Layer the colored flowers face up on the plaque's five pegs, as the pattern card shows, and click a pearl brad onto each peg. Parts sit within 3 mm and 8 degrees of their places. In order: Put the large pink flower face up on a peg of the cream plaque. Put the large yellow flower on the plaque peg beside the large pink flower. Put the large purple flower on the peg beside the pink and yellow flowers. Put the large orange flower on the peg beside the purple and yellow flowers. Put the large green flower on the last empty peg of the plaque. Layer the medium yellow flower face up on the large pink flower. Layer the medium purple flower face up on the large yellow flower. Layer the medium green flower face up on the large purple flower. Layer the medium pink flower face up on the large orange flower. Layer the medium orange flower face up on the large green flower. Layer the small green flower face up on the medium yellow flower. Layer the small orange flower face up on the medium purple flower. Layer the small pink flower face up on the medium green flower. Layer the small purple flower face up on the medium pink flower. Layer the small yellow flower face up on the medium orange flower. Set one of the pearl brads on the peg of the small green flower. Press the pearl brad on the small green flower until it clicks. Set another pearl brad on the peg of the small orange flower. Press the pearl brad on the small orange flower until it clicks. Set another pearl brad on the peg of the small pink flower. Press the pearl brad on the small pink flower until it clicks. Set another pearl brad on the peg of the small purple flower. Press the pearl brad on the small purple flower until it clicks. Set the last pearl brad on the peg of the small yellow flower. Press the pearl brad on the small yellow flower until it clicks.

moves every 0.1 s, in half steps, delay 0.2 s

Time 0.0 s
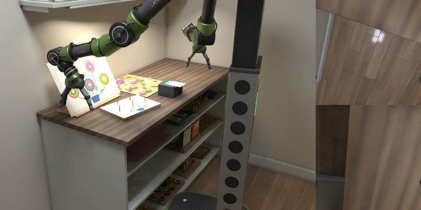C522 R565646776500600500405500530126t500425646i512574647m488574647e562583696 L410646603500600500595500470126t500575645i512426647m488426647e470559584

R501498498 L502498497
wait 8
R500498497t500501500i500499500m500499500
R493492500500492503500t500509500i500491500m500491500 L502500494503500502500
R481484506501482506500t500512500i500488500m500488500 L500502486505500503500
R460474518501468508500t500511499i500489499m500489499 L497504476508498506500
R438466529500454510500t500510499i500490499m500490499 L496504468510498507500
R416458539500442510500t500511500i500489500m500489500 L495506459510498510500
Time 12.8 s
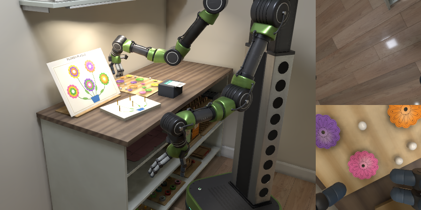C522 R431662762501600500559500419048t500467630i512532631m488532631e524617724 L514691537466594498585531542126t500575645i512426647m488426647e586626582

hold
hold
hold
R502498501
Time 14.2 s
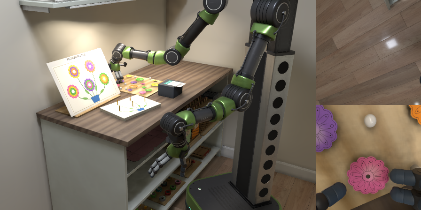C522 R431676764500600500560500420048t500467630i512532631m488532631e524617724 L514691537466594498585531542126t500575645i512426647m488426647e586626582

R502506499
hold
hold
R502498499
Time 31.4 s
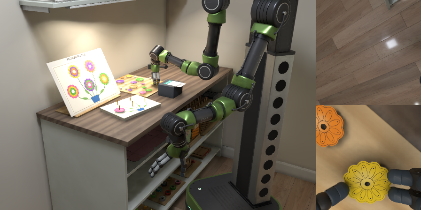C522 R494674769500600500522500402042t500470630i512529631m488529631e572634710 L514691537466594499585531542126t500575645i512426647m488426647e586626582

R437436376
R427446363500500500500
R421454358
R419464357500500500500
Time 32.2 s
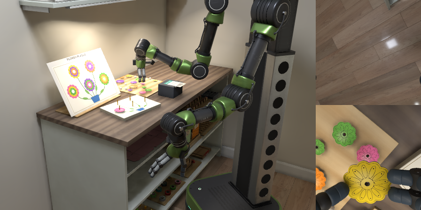C522 R471658727500600502522502402042t500470630i512529631m488529631e556632708 L514691536466594498585531542126t500575645i512426647m488426647e586626582

R414488356
R412494356
R413498358
R420502371501498502500
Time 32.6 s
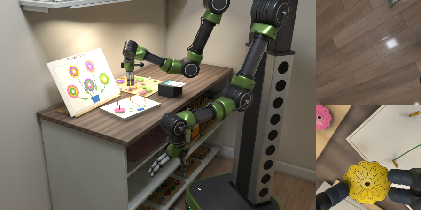C522 R456656703500600502522502402042t500470629i512529631m488529631e541627701 L514691536466594498585531542126t500575645i512426647m488426647e586626582

R429504387
R445508414
R460510437
R480508464
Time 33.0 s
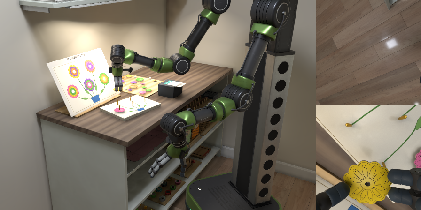C522 R443657682500600503523503403042t500470629i512529631m488529631e528619691 L514691536466594499585531542126t500575645i512426647m488426647e586626582

hold
hold
R501498502
hold
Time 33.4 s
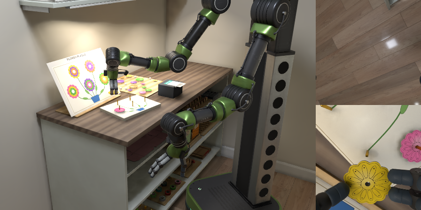C522 R440658678499600503523503403042t500470629i512529631m488529631e525616689 L514691536466594499585531542126t500575645i512426647m488426647e587626582

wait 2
R516514506
R529530508
R534540511
R527536509
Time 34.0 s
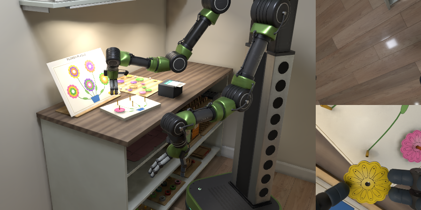C522 R442660678499600503523503403042t500470629i512529631m488529631e527618690 L514691536466594499585531542126t500575645i512426647m488426647e587626582

R516528506
R509522502
R504520501
R502520499
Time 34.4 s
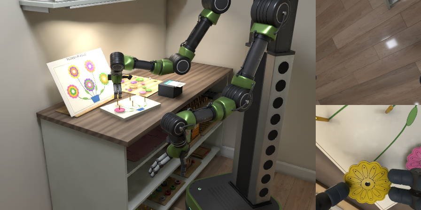C522 R445666679499600503523503403042t500470629i512529631m488529631e530620691 L514691536466594499585531542126t500575645i512426647m488426647e587626582

R502528501
R502538501
R502542501
R501538502
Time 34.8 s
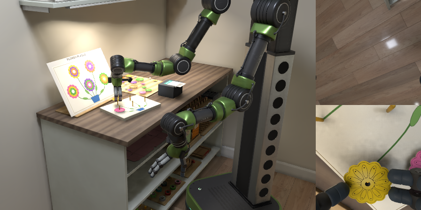C522 R445670679499600503523503403042t500470629i512529631m488529631e531620691 L514691536466594499585531542126t500575645i512426647m488426647e586626582

R501524502
hold
R502502501
hold
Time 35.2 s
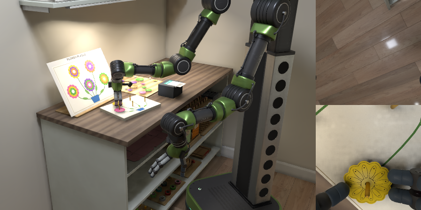C522 R445676679499600503523503403042t500470629i512529631m488529631e531621691 L514691536466594499585531542126t500575645i512426647m488426647e587626582

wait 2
Rt500502500i500499500m500499500
R500496500t500500501i500499500m500499500
R500492500t500498500i500502500m500502500
R501486502t500497499i500503500m500503500
R502472501t500498499
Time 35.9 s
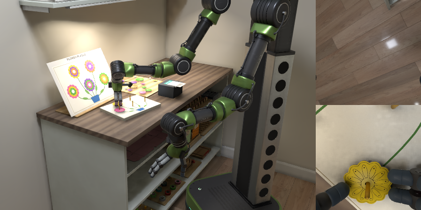C522 R445676679499600503523503403042t500470630i512529631m488529631e531620691 L514691536466594499585531542126t500575645i512426647m488426647e587626582

R504456505t500498500
R509438526
R517430555
R522436595498502499500
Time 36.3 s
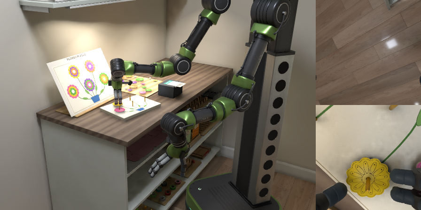C522 R445671680499600503523503403048t500468629i512532631m488532631e531621692 L514691536466594499585531542126t500575645i512426647m488426647e587626582

R525450626
R522466647
R516476655500502500500
R509482659
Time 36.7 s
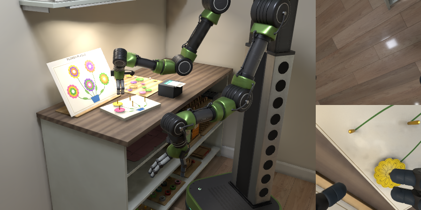C522 R448661695499600501522501402048t500467629i512532631m488532631e535624699 L514691536466594499585531542126t500575645i512426647m488426647e587626582

R503488659500504500500
R496494659
R492500658
R486506658500502500500
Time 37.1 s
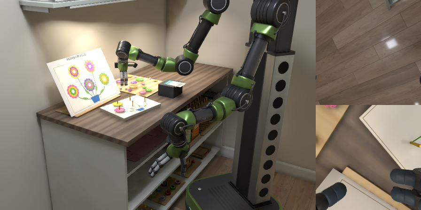C522 R450658721500600501521501402048t500467629i512532631m488532631e537625708 L514691536466594499585531542126t500575645i512426647m488426647e586626582

R479512657500504500500
R475518656
R471522656
R465528651501504502500
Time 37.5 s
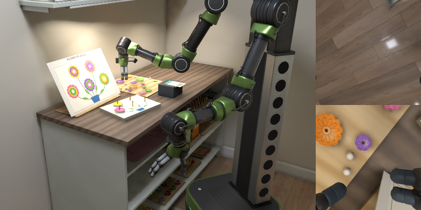C522 R447660747500600500519500402048t500467629i512532631m488532631e532622717 L514691536466594499585531542126t500575645i512426647m488426647e586626582

R462536646
R461544629501504502500
R464548610
R473548576501502502500
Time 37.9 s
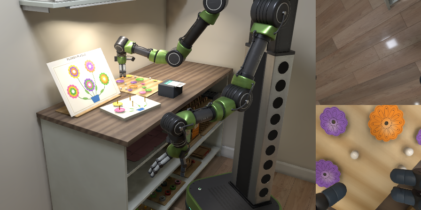C522 R440665773500600499517499401048t500467629i512532631m488532631e524615728 L514691537466594499585531542126t500575645i512426647m488426647e586626582

R482542547
R491528521
R497514505
hold
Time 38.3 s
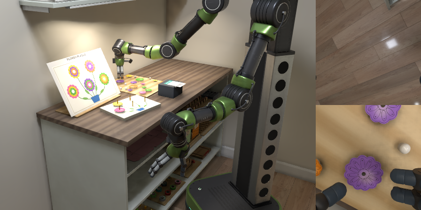C522 R436673786500600499516499401048t500467629i512532631m488532631e517609734 L514691537466594498585531542126t500575645i512426647m488426647e586626582

hold
hold
hold
hold
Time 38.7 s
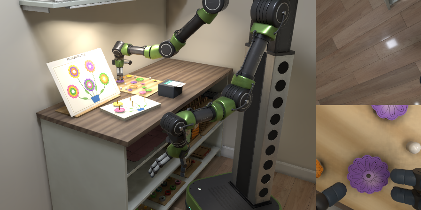C522 R435674786500600500516500401048t500467629i512532631m488532631e517608734 L514691537466594498585531542126t500575645i512426647m488426647e586626582

hold
R504496499
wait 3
R504512499
R506524498500502500500
R506526498
R504518499
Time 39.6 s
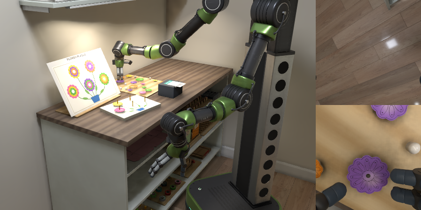C522 R436675786500600500516500401048t500467629i512532631m488532631e518609734 L514691537466594498585531542126t500575645i512426647m488426647e586626582

hold
hold
hold
hold
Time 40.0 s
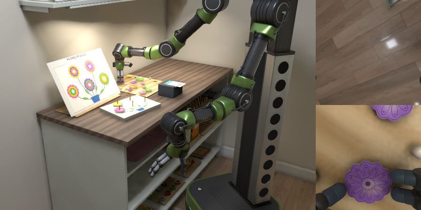C522 R436679786500600500515500401048t500467629i512532631m488532631e517608734 L514691537466594498585531542126t500575645i512426647m488426647e586626582

R501498498
R501500498
hold
hold
hold
